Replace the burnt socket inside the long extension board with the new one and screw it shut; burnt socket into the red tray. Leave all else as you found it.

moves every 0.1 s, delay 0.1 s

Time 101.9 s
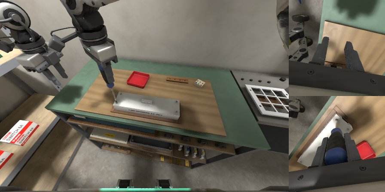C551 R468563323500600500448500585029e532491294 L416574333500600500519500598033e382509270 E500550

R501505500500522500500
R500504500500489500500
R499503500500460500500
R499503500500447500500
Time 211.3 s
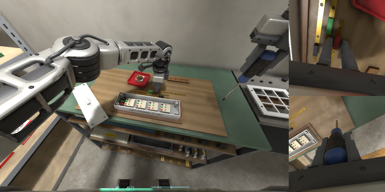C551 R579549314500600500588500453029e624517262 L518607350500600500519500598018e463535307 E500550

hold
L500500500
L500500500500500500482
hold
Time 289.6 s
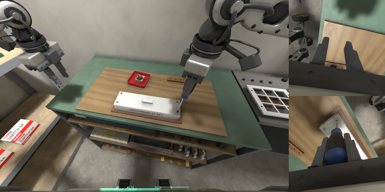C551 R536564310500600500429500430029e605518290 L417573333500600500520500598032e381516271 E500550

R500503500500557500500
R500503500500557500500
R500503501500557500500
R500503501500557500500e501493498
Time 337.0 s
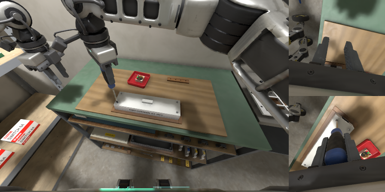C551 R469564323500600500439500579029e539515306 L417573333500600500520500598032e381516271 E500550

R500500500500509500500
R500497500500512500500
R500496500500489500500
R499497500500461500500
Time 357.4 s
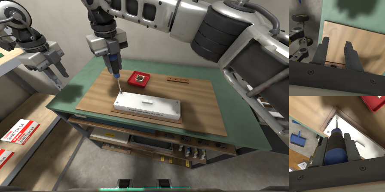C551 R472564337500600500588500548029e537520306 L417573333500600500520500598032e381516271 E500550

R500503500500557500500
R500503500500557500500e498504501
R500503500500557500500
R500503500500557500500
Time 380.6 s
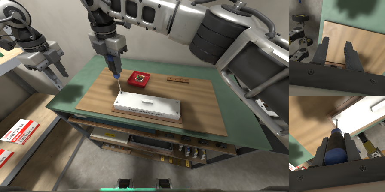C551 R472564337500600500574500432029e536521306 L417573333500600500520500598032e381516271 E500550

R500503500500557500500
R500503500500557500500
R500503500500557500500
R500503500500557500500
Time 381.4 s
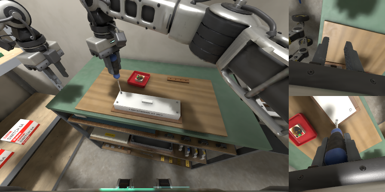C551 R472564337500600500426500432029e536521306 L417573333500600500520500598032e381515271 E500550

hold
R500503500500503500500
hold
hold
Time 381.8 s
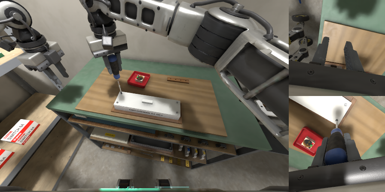C551 R472565337500600501414501448029e536522306 L417573333500600500520500598032e381516271 E500550

R500503501499517500500
R500503501499534500500
R500503501500541500500
R500503500500539500500
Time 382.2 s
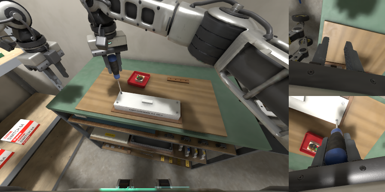C551 R472565337500600500403500477029e536522306 L417573333500600500520500598032e381516271 E500550

R500503500500526500500
hold
hold
hold
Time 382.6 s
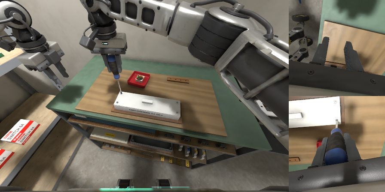C551 R472565337500600500400500506029e536522306 L417573333500600500520500598032e381516271 E500550

R500503501500522500500
R500503501500539500500
R500503501500529500500
R500503501500512500500
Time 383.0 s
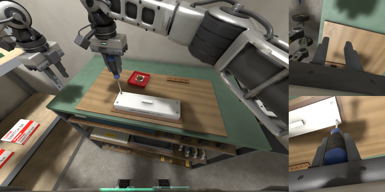C551 R472565337500600500407500537029e536522306 L417573333500600500520500598032e381516271 E500550

hold
hold
R500503500500515500500
R500503500500526500500
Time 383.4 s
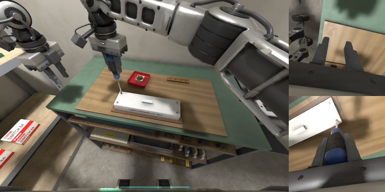C551 R472565337500600500410500543029e536522306 L417573333500600500520500598032e381516271 E500550

R500503500500520500500
R500503501500509500500
hold
hold
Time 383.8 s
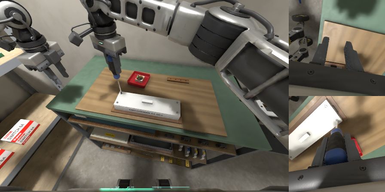C551 R472565337500600500421500561029e536522306 L417573333500600500520500598032e381516271 E500550

R500501500500500500500 L506503500501499498500
R500499500500498500500 L514506499501498495500
R500496500 L525509498502496490500
R500492500 L535511497503495486500
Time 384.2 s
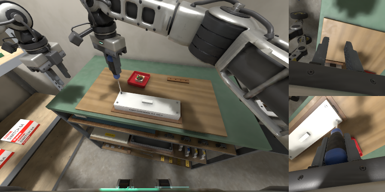C551 R472564337500600500419500559029e536521306 L421575333505600501518498598032e381517271 E500550

R500488500 L540511498504494484500
R501483500 L541510498503493484500
R505473501500499500500e501481497 L541508499503493483500e498504499
R511466501500497500500e507475497 L540506499504493483500
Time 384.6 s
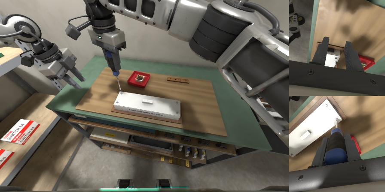C551 R472558337500600500419500559029e536516305 L438579332528596507507490599032e380520270 E500550

R526474502500491500500 L539504500504493483500
R540489504500485500500e540491506 L538502500504493483500
R547498506500483500500e545494506 L537500501504494483500
R545499504499485500500e543498503 L535499502504494483500
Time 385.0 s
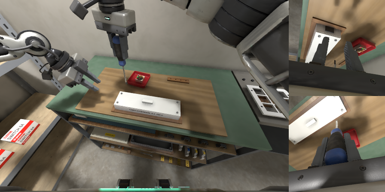C551 R485549338500600500411500545029e551511306 L455581332550585517493484599032e380523270 E500550

R533499502499488500500 L533497502504493483500
R521500502500488500500 L532496502503493483500
R510501501500473499500 L530495502503493483500
R503500500500456499500e503495498 L528494502504494483500
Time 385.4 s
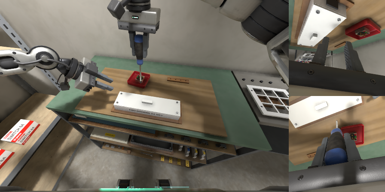C551 R498549339500600500403500525029e560512307 L469580333567569527479483596032e380527272 E500550

R499500500500447500500 L526492502504494483500
R500499500500444500500 L524491502504493483500
R500500500500444500500 L522490503504493484500
R500500500500445500500e500502500 L522489502503494484500e506494510
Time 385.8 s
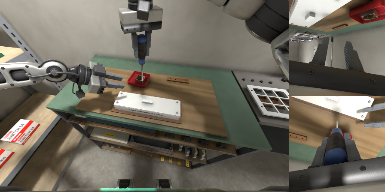C551 R498549339500600500414500449029e560511307 L480576334579549537466485593032e381529273 E500550

R500500500500449500500e499500500 L520488500503495484500e512476517
R500499500500454500500 L514489501503494486500e512475516
R500500500500454500500e500495499 L510489503504493487500
R499500500500449500500 L510489502504493485500
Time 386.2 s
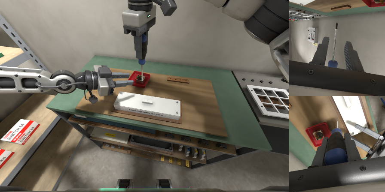C551 R498549339500600500471500404029e560511306 L488571334584529546455490589032e385522279 E500550

R500499500500446500500 L510488501503494484500e501523503
R500500500499445500500e501503500 L508487501503494484500e500526501
R500500500499455500500 L505489501503494486500
R500500500500476500500 L503492500503496490500
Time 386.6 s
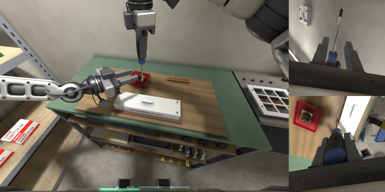C551 R498549339500600500547500412029e560511307 L492566335583507555445497583032e386531281 E500550

L502496499502498494500
L501498500
R500499500500500500500
hold
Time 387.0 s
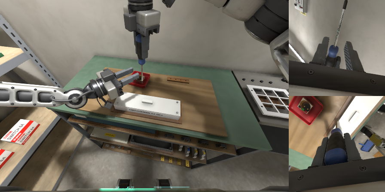C551 R498549339500600500558500418029e561511307 L492564335582500558442500582032e387533281 E500550

hold
L505500503
L512500508
L521500515
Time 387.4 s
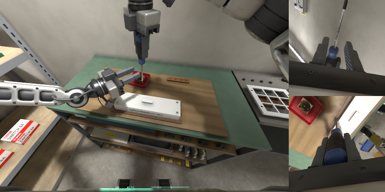C551 R498549339500600500558500418029e561511307 L495564337582500557443500582032e389533284 E500550

L526500519e526499526
L523500517
L516500511
L507500505
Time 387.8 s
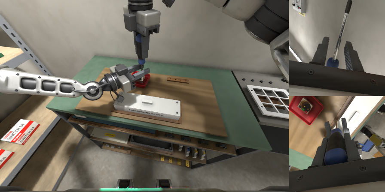C551 R498549339500600500558500418029e560511307 L504565343582500557443500582032e397533292 E500550

hold
R500500500
L500500500500500500468
hold
hold
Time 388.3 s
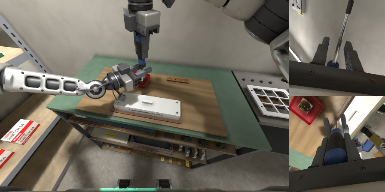C551 R498549339500600500558500418029e561511307 L505564344582500558442500582005e398533292 E500550

hold
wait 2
R500500500500500500532
hold
hold
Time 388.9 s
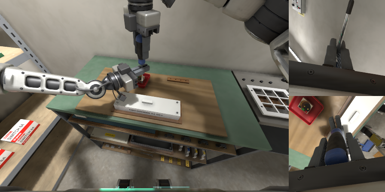C551 R498549339500600500558500418061e561511307 L505564344582500558442500582005e398533292 E500550

L500500500
R500499500500488500500
R500498500500467500500
R499498500500453500500e498494499
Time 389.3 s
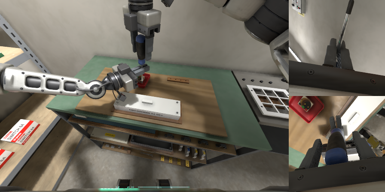C551 R498549339500600500574500433061e561511307 L505565344582500558442500582005e398533292 E500550

R499498500500448500500
R500498500500447500500
R501498500499447500500
R500498501500448500500
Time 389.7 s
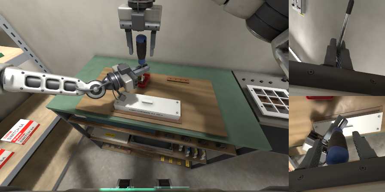C551 R498548339500600500600500505061e560511306 L505564344582500558442500582005e398533292 E500550

R499498500500448500500
R502497497500459499500e502497499 L500500500503500502500
R505496493500479500500 L500500500508500506500
R510496488e516489496 L500500500515500511500
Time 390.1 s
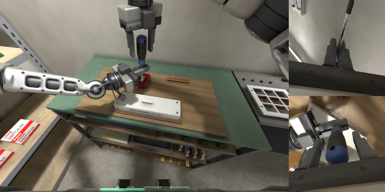C551 R499547338500600500582500558061e561510306 L505565344582500557443493582005e398533293 E500550

R514498482e523489494 L500500500523500517500
R517502476e526496495 L500500500530500522500e507485506
R519508473 L501500499535500525500e505490504
R518516474 L500499500538500527500e503496502
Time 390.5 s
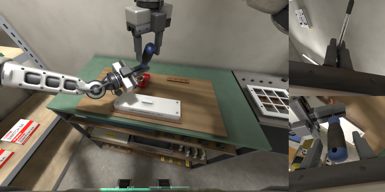C551 R506548329500600500581500558061e572508304 L505564344582500557453444568005e400527294 E500550

R516524477 L500500500540500528500e501498501
R513529481 L500500500538500526500e501499501
R510532487 L500501500533500524500e500501500
R506527492500500500489 L500499500527500519500
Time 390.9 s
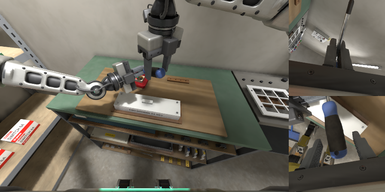C551 R512560320500600500582500558061e581514303 L505565344582500558483404524005e400527295 E500550

R503521495 L500500500520500514500
R501513498 L500500500512500508500
hold
R500501500
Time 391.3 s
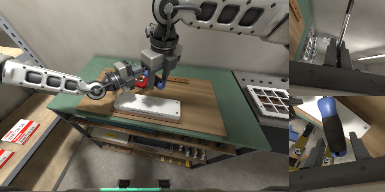C551 R513566319500600500582500558050e583517303 L505565344582500558497400505005e401527295 E500550

R500500500500500500460 L500499500500500500500
R500500500500500500460
R500500500500500500490 L500500500
R500500500500500500490
R500500500500500500490
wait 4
L500500500500500500528
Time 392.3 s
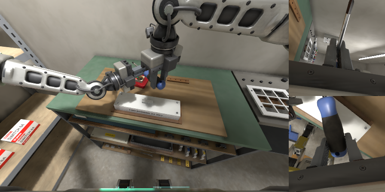C551 R513566319500600500582500558032e583517303 L505565344582500558497400505005e401527295 E500550

hold
hold
hold
L496500497e493505495
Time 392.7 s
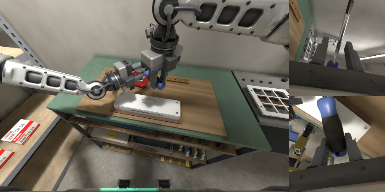C551 R513566319500600500582500558032e583517303 L505565344582500558497400505033e401527295 E500550

L490500492e485511489
L478499489e476508480
L465498488
R502499497 L462495502
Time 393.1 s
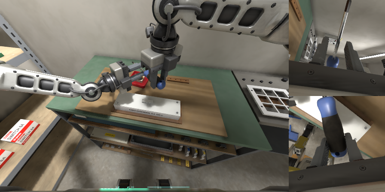C551 R513566319500600500582500558032e583517303 L498564340582500558497400505033e391529287 E500550

R507497491 L468493527
R515495481 L475491546e500493500
R523494469 L478491551e508487509
R528492461 L479490549e512486513
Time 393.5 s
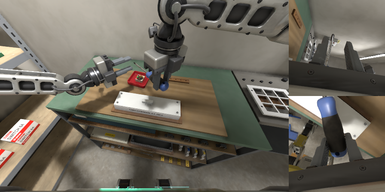C551 R517565313500600501582500558032e590516299 L485561353582500558497400504033e389526284 E500550

R529491458 L478490548
R525492464499500499500 L481492541e513492512
R518495475 L487495529e509498508
R511497486499510500500 L493497517
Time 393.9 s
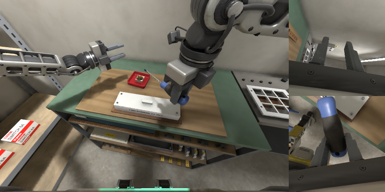C551 R528561297500600501582500558032e600515293 L476557372582500557497400504033e394522289 E500550

R504498494500528500500 L497497507
R501499498500541500500e501492497
R499500500500545500500
R500500500500546500500
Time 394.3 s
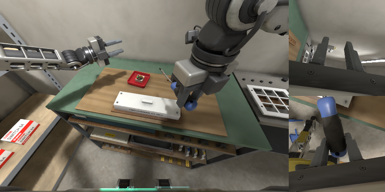C551 R530561295500600500598500517032e602512291 L475557375582500557497400505033e395522290 E500550

R500500500500546501500e500491496
R500500500500546501500
R500499500500546500500
R500499500500546500500
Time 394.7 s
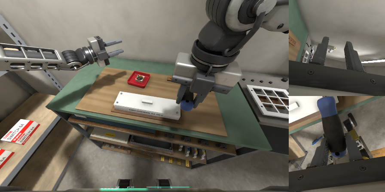C551 R530561295500600500587500451032e602509290 L475557375582500558497400505033e395522290 E500550

R500500501501546500500e498491497
R501502504500537500500
R502504510500521500500
R504509521500512500500
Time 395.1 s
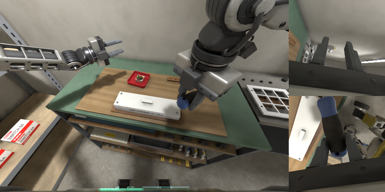C551 R530561296500600500545500411032e602508289 L475557375582500558497400505033e395522290 E500550

R506514534500512500500
R507518543500514500500e499509504
R508520546501516499500
R509520547501516499500
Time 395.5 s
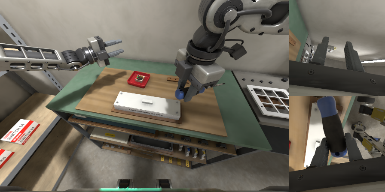C551 R533568311500600499527499404032e602512291 L475557375582500558497400505033e395522290 E500550

R509520548501516500500
R508520548501517500500
R508521548501517500500
R508523545501517500500
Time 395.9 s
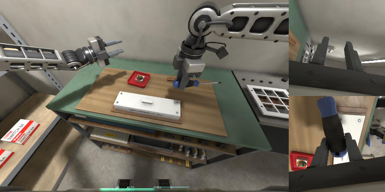C551 R537577331500600500502500400032e598517295 L475557375582500558497400505033e395522290 E500550

R507526540500517500500e484510512
R505529531500513499500
R503530522501507500500
R502531513
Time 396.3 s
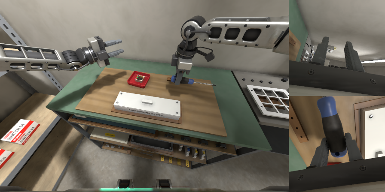C551 R540589347500600499480499402032e592523299 L475557375582500558497400505033e395522290 E500550

R501532507
R500531503
R500529501
R500523500
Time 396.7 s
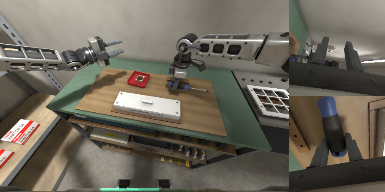C551 R540602350500600500480500402032e590530301 L475557375582500558497400505033e395522290 E500550

R499515500 L500500500
R500508500
hold
R500501500
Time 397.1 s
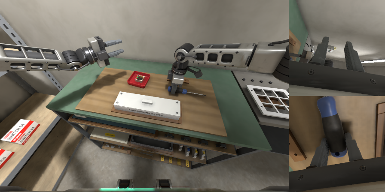C551 R540608350500600500480500402032e589532301 L475557375582500558497400505033e395522290 E500550

hold
hold
R500501500500500500522
hold
hold
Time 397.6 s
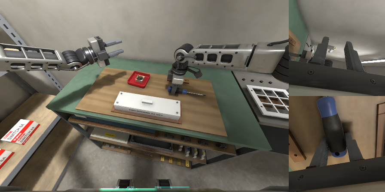C551 R540609350500600500480500402054e589532301 L475557375582500558497400505033e395523290 E500550

hold
R500495500
R500488500
R500476499
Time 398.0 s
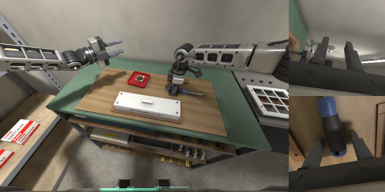C551 R540606350500600500480500402054e590531301 L475557375582500558497400505033e395522290 E500550

R501463498
R505454494
R511453487
R516456481
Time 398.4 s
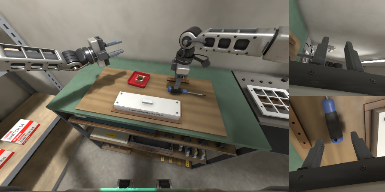C551 R543588347500600501480501402054e595523298 L475557375582500558497400505033e395523290 E500550

R520461477e525480480
R518469478e521482481
R513479484e513488487
R507488491e507495493
